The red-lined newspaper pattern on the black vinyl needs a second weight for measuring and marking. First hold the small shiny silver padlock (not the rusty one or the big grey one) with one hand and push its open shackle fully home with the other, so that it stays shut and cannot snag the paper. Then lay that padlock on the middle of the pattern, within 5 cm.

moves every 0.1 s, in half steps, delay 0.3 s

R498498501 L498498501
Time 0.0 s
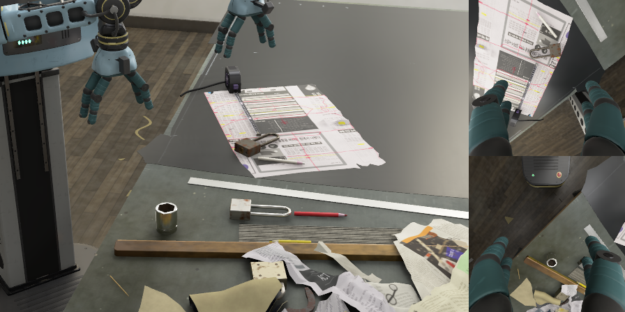C528 R436668617500600500581500558111t519434631i519566631m481566631r481434631e361624605 L503660693500600500419500442112t519566631i519434631m481434631r481566631e481615765

hold
L503502505498494500500
R496500499 L512508511496486501500
L522518518493478504500e504540516
L528530520490470508500e506554516
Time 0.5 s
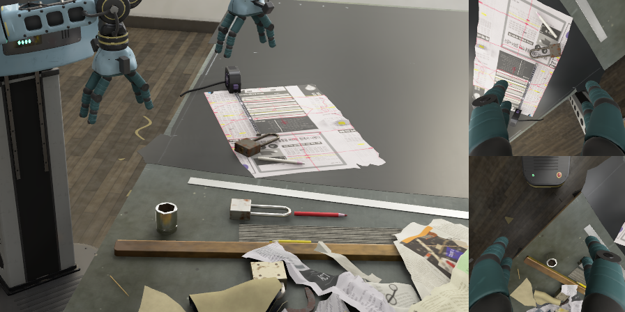C528 R436668617500600500581500558111t519434631i519566631m481566631r481434631e361624605 L504660693500600500419500441112t519566631i519434631m481434631r481566631e481616766

L529544514489466510500e510568511
L527556501489464512500e514578502
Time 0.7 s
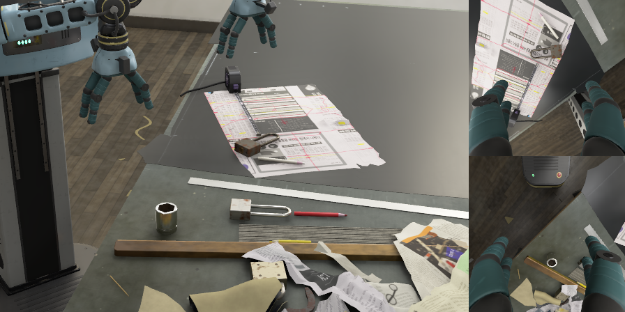C528 R436668617500600500581500558111t519434631i519566631m481566631r481434631e361624605 L506661694499600498423498437112t519566631i519434631m481434631r481566631e481619767

L520564480491466512500e520592487
L509568457493470511500e528600464
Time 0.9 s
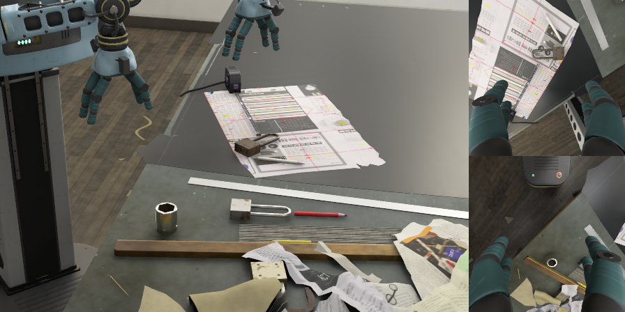C528 R436668617500600500581500558111t519434631i519566631m481566631r481434631e361624605 L509664696496600494430493429112t519566631i519434631m481434631r481566631e482625768

L496566429498476510500e532592440
L484554403501484504500e534576418
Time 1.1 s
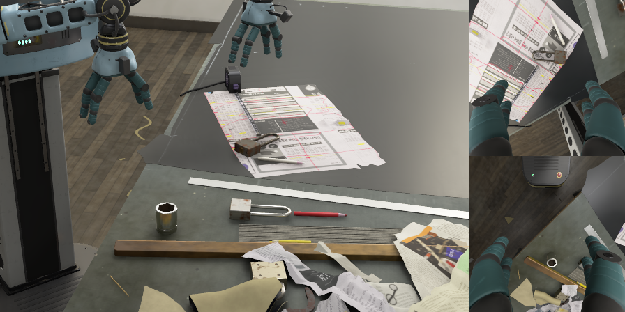C528 R436668617500600500581500558111t519434631i519566631m481566631r481434631e361625605 L511670695493599490438488423112t519566631i519434631m481434631r481566631e483632768

L474536384503490497500e535554397
R496498501 L470518377505496489500e531532386
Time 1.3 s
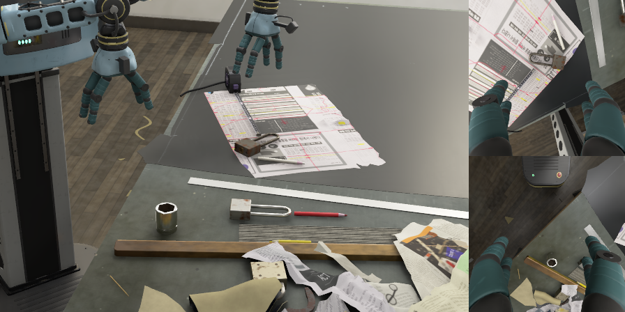C528 R436668617500600500581500558111t519434631i519566631m481566631r481434631e361624605 L511676690490599488445485418112t519566631i519434631m481434631r481566631e485640764

L467500378507498481500e526504389
L469486389508500475500e520488390
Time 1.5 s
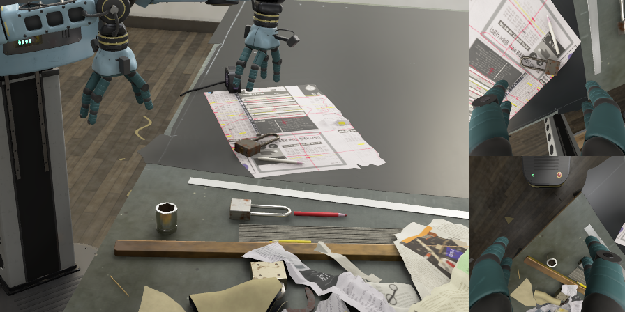C528 R436668617500600500581500558111t519434631i519566631m481566631r481434631e361624605 L510680680490599489448485416112t519566631i519434631m481434631r481566631e489646755

L472476406507500473500e514474406
L478472424505500474500e507470423
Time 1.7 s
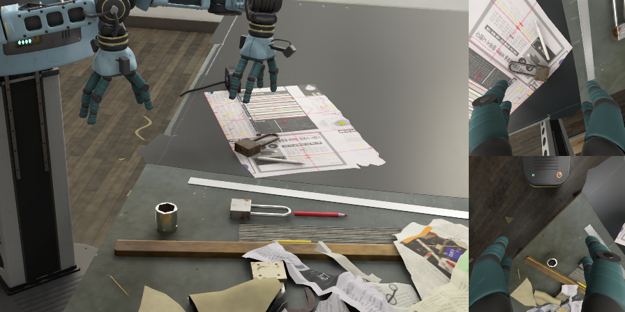C528 R436668617500600500581500558111t519434631i519566631m481566631r481434631e361624605 L507681669494599491448489415112t519566631i519434631m481434631r481566631e491647745

L483472444504500478500e503474441
L489478464502500484500e500484459
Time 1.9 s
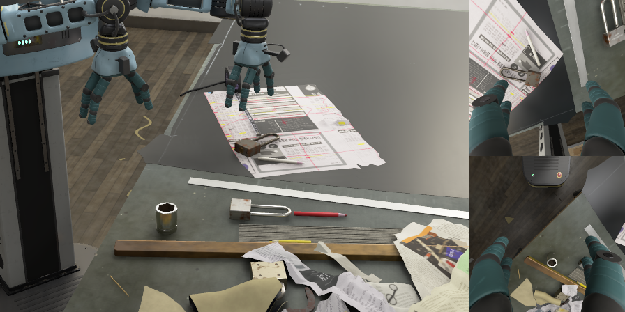C528 R436668617500600500581500558111t519434631i519566631m481566631r481434631e361624605 L505680661502600494448496415112t519566631i519434631m481434631r481566631e492646737

Le500492477
hold
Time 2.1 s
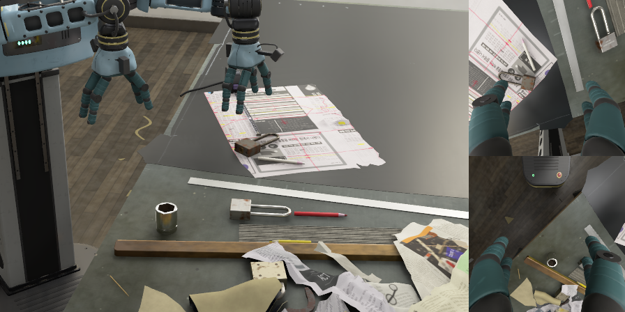C528 R436668617500600500581500558111t519434631i519566631m481566631r481434631e361624605 L504677655509600495448501415112t519566631i519434631m481434631r481566631e493643731

hold
hold
